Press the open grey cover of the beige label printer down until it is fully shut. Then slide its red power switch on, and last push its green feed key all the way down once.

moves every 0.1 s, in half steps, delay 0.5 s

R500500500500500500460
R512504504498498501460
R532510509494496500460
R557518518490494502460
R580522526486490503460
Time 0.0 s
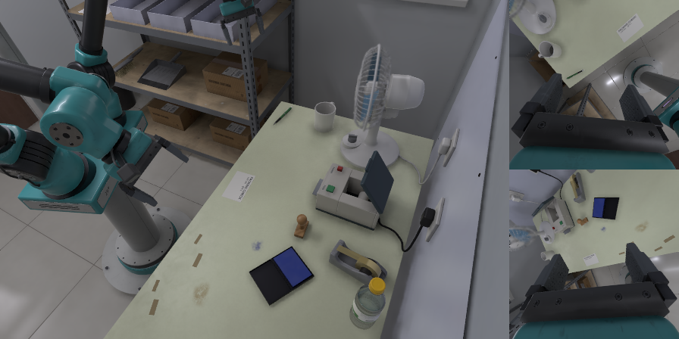C548 R445620356558581497440541431094 L482621495521593470404513474094

R593528533482488503460
R599530535481488501460
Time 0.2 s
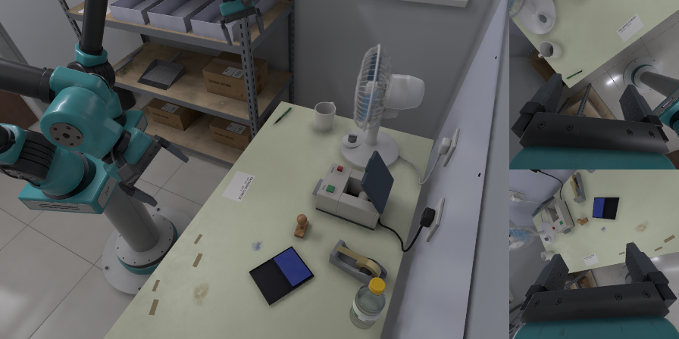C548 R445620356558581497440541431090 L482621495521593469404513474094

R600530539481488501460
R601532541483488500460
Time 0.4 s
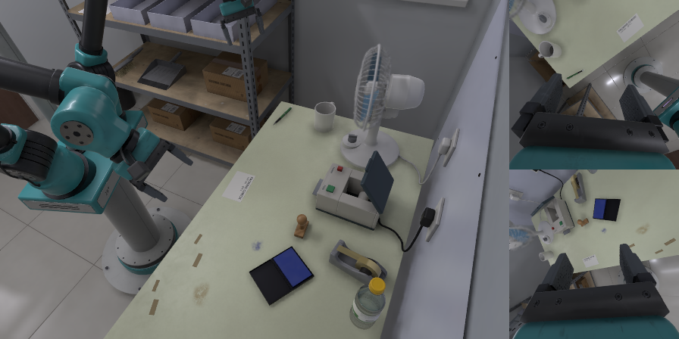C548 R449622357558582496441538429072 L482621495521593470404513474094

R598532540483488500500
R597532543483490500500
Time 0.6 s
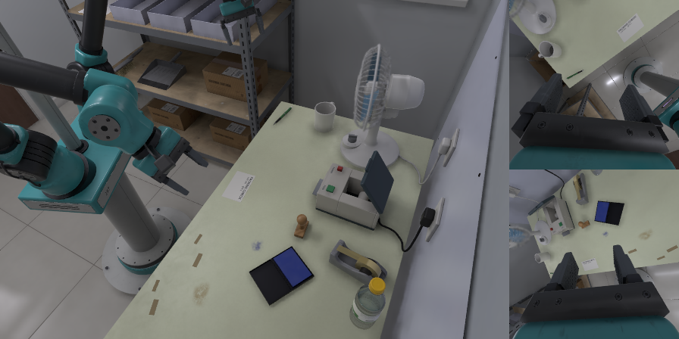C548 R459624360557582494444533424054 L482621495521593470404513474094

R598532544484490498500
R597532543485490495500
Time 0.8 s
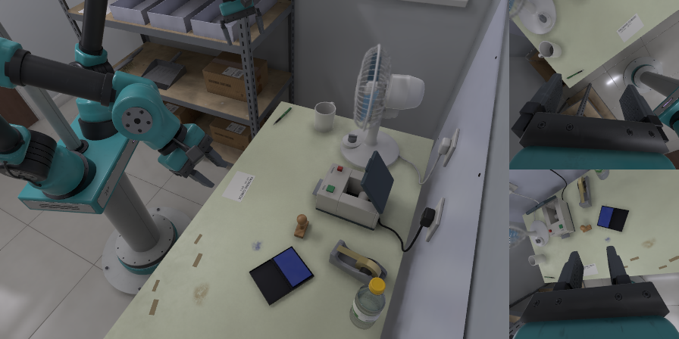C548 R472629365556582490448525419031 L482621495521593470404513474094

R599534542485492495500
R599534542485492495500
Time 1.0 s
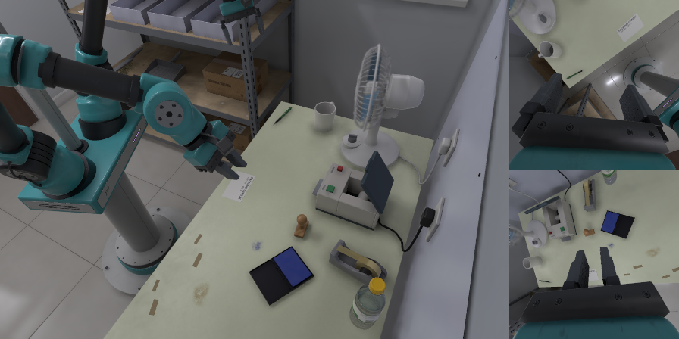C548 R483632369556582487451520415013 L482621495521593470404513474094

R599534542486492493500
R600536539486492493500
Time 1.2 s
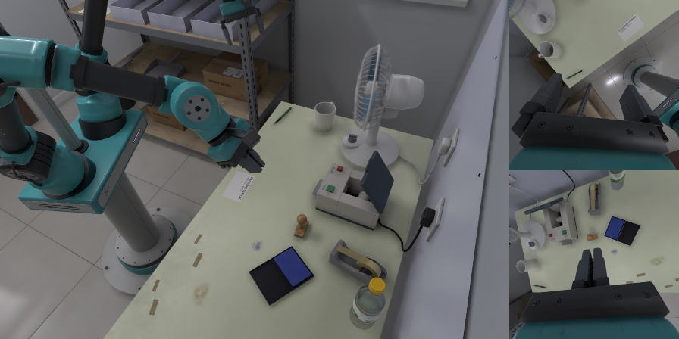C548 R493635374557581484454515412000 L482621495521593470404513474094

R593534533488494492500
R585532528489494489500
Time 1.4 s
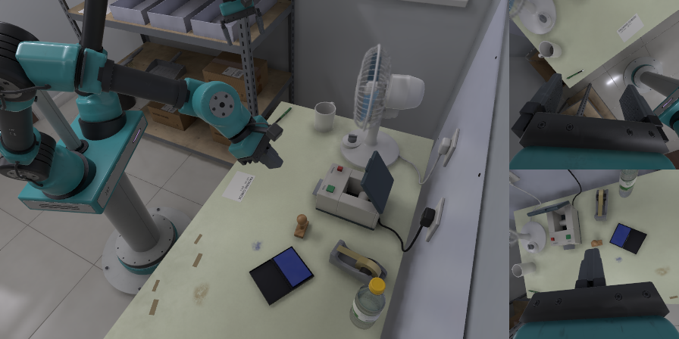C548 R502638378558579482457511411000 L482621495521593470404513474094

R561522518494496490500
R539514510
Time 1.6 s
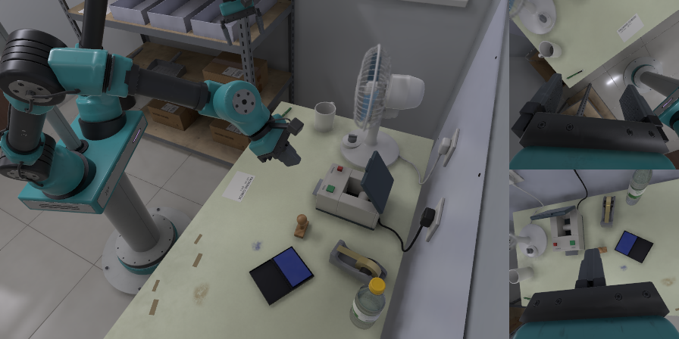C548 R515643384560577479460506408000 L482621495521593470404513474094

R519504505498500496500
R507502501
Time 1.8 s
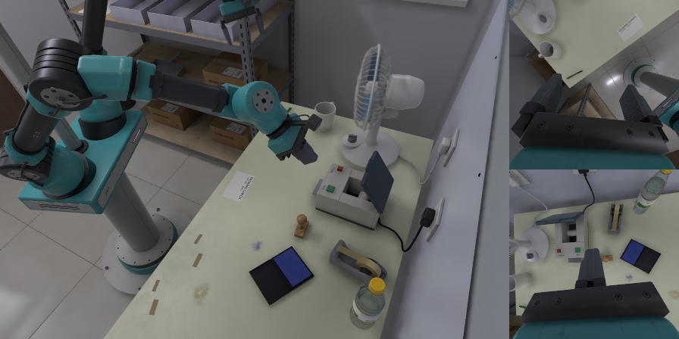C548 R525647387563574477463503407000 L482621495521593470404513474094

hold
hold
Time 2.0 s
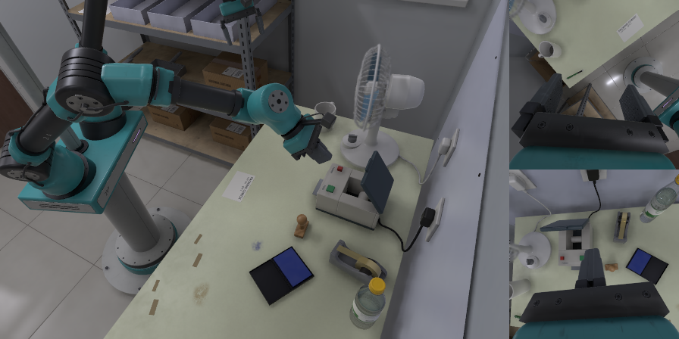C548 R531649389565572476464502407000 L482621495521593470404513474094

R504502500 L502502499500500500460
R520510502498498496500 L513510490497496499460
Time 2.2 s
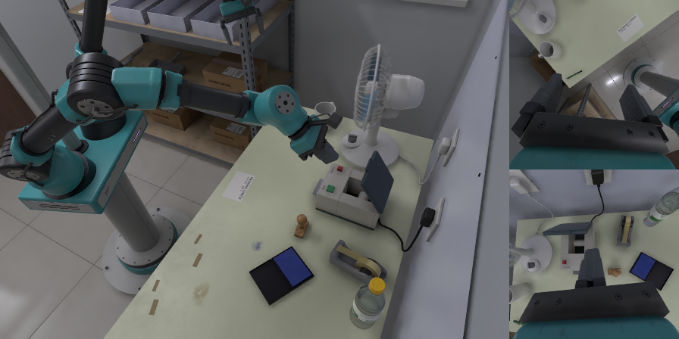C548 R535650390566571476464502407000 L482621495521593470404513474094

R543518506495498493500 L526520479495492498460
R569530506494498490500 L542534466493488499460
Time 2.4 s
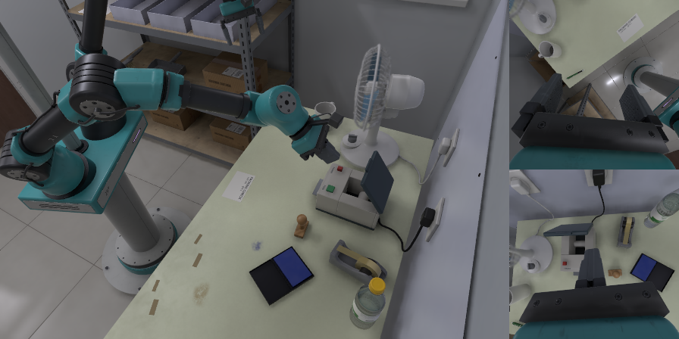C548 R535650390567570476464501407000 L482621495521593470404513474094

R588538503493498483500 L554544457490486497460
R591546495492498480500 L563552448488484498460
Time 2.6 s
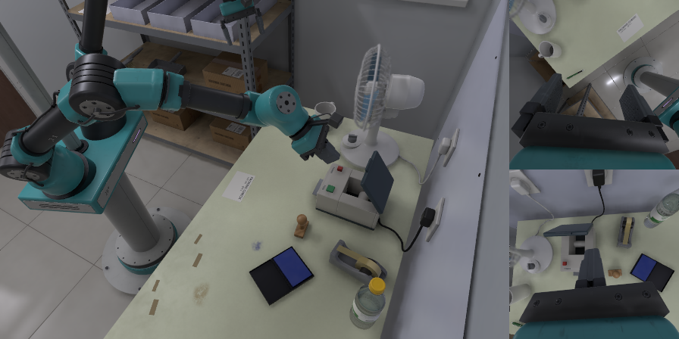C548 R535651390567570476464502407000 L482621495521593469404513474090

R585546491491498478500 L564554450488484498460
R568550487492498481500 L565556452488484498460
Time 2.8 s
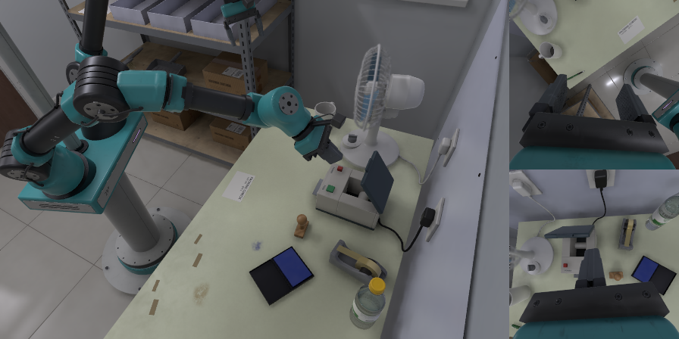C548 R540652391569568475465501406000 L485624492523592468405513471072

R547554489495498487500 L565556452488484498464
R523554493498498494500 L564558450488484498500
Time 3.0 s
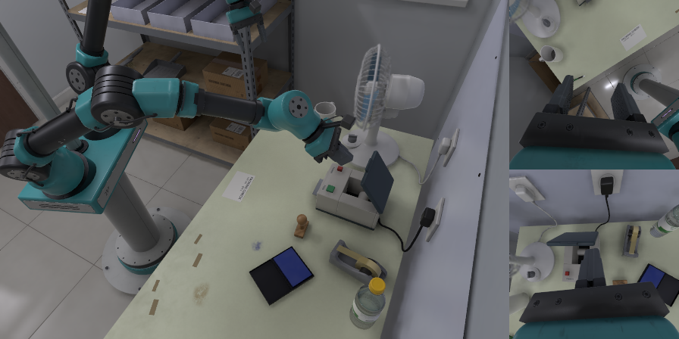C548 R549656391572564474466500406000 L491628488525591467407513466054

R503550503501498502500 L562560451488484498500
R484544513504496509500 L560560452488484498500
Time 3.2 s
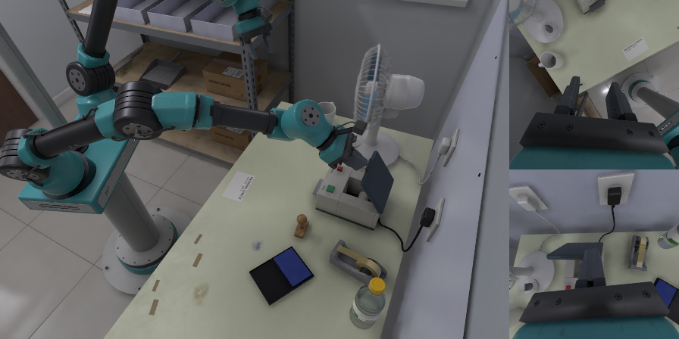C548 R558661390577557473467500406000 L498634482527589464409512460036

R470544523507496517500 L561562454490486497500
R462550528506496521500 L560562452491486499500
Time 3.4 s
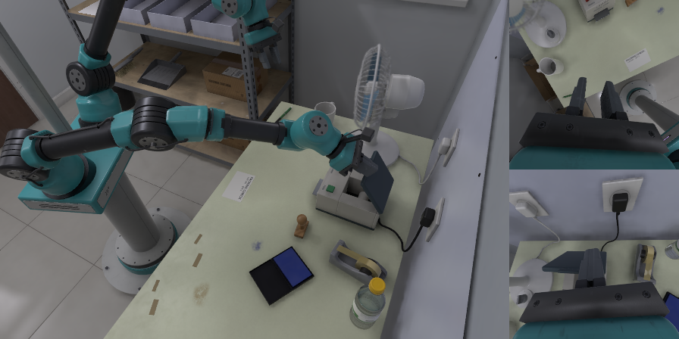C548 R562666390580554472467500406000 L503639478529588463411511455022

R460556534506494521500 L560562452489486500500
R463560530505494517500 L560562450488488498500
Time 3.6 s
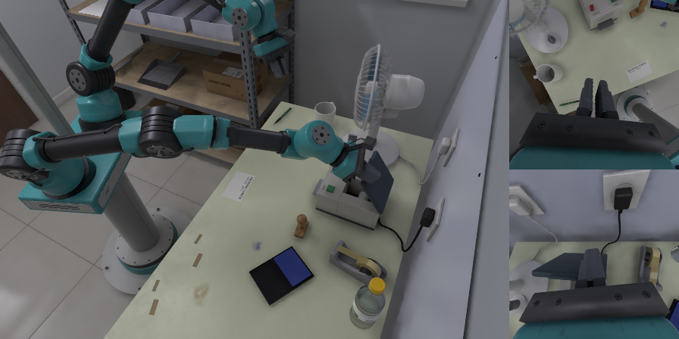C548 R564671389580553473468500405000 L510645473532586461414509450004

R469556524506496515500 L558562451490488497500
R481552512505498511500 L552560448492488497500
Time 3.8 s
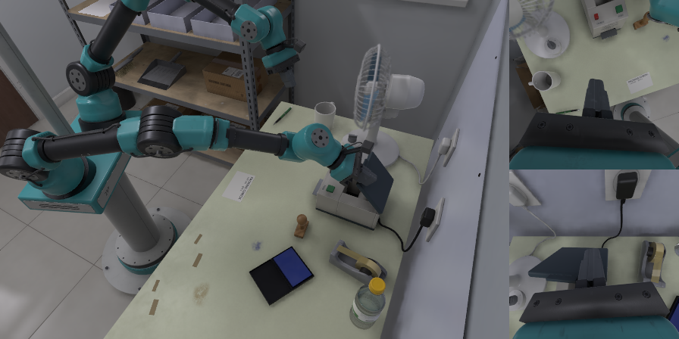C548 R561677391577558475469500405000 L518653466535584459418507444000

R491546506503498507500 L549552450491490495500
R496538502 L535538460494494496500
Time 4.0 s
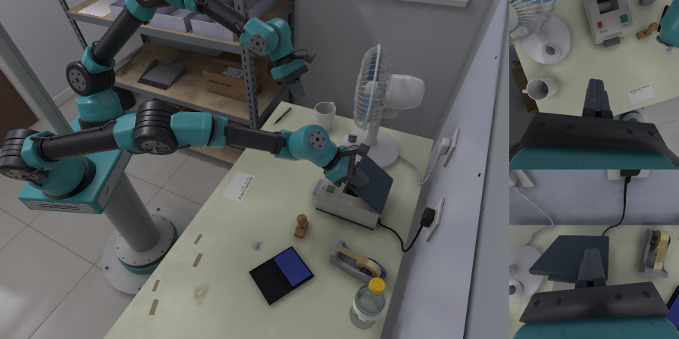C548 R558681394574563477471500404000 L523659463536583458420505440000

R498532501500498504500 L524526473497496497500
R498532501 L511512485
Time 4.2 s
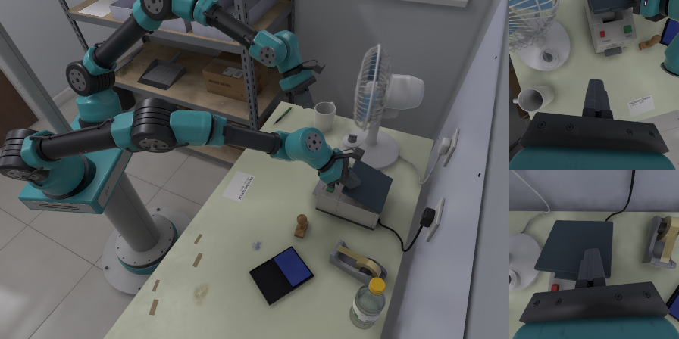C548 R554687397571568480473500404000 L529665457538581457423503437000

R500526500501500502500
hold
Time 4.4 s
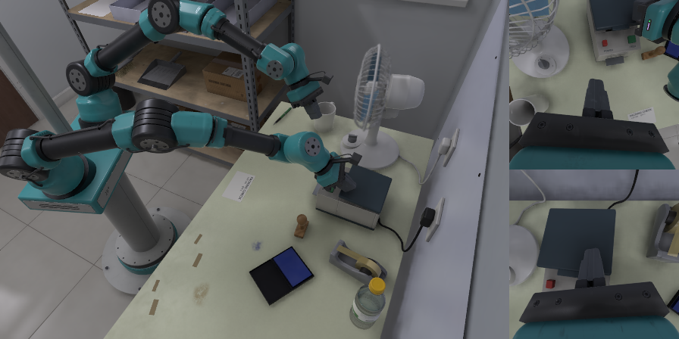C548 R552693398568571482474500404000 L535672452541580456426502433000

hold
R497508499 L514510486497498497500
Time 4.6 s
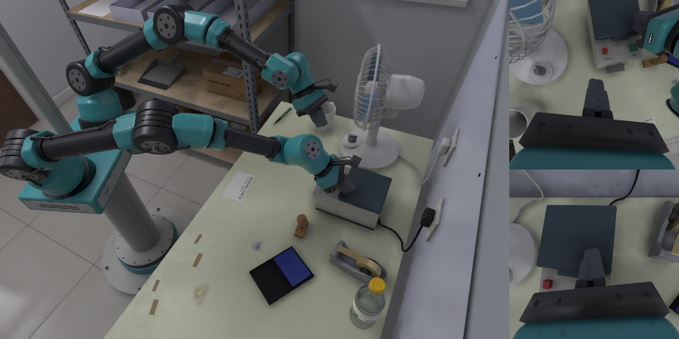C548 R552695398568571482474500403000 L539676447543578455427501431000

R491490495500500504500 L528522469494494496500
R473474487500498506500 L541536451493492494500
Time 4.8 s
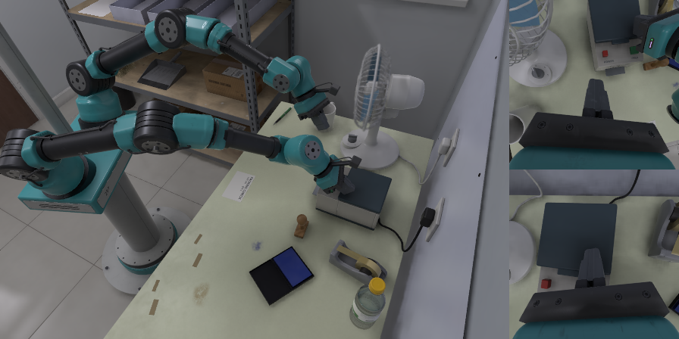C548 R552695398568572482475500403000 L539676447544578455427501431000

R455462479501496508500 L549542441489492489500
R445480475503496512500 L551548438488492487500
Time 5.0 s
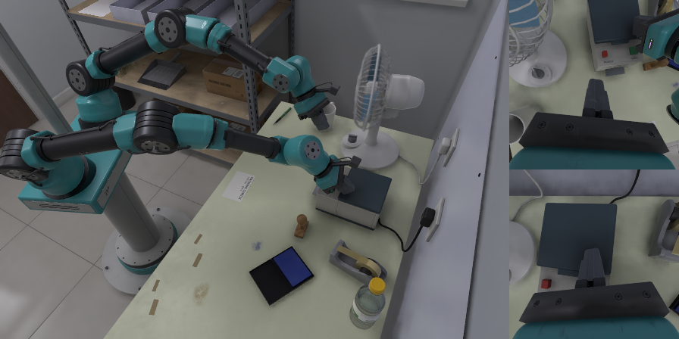C548 R552694398568571482474500403000 L539676447544578455427501431000

R443500478503498512500 L549548445488492487500
R456516483504498509500 L536538462491494489500
